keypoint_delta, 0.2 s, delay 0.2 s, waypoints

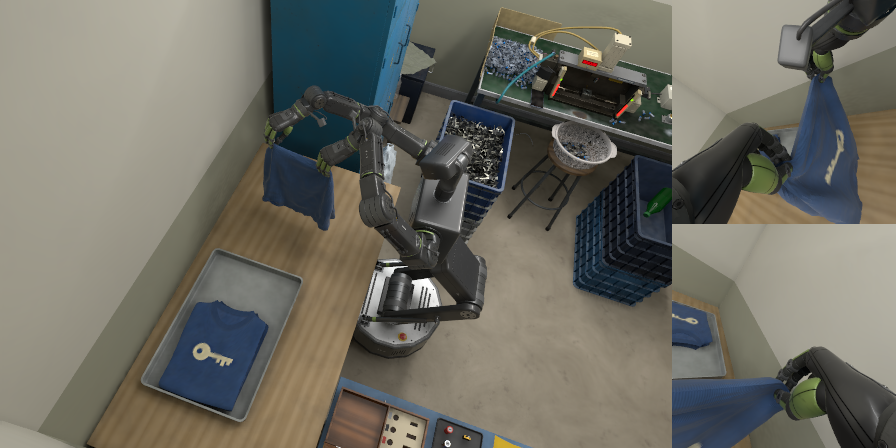R -110 1261 1133, -33 93 -18, -81 -37 -46, 2, tips 17 43 122, 25 61 126, 4 58 127, -13 50 121, -28 52 110. L 82 1260 1032, -13 99 -4, 95 14 30, 0, tips 17 -47 121, 19 -61 126, 4 -59 125, -13 -53 122, -27 -54 109. Base. Camera 2490, 8 84 53, 100 -9 0

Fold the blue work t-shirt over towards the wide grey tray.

R502496498496498498503502502t502527486i496479491m500487494r500501500l500501500 L500496500500500500500500500t502477488i501519492m501509496r500501500l500500500 B500500500
